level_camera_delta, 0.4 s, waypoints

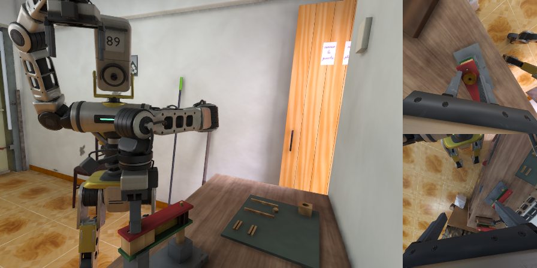R -337 -100 602, 0 100 0, 99 0 16, 110. L -127 265 423, 0 100 0, -26 0 97, 37. Base. Camera 1311, 1 17 99, 100 -5 0

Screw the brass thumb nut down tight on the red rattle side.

R500500500 L500500500499478501500 B500500500
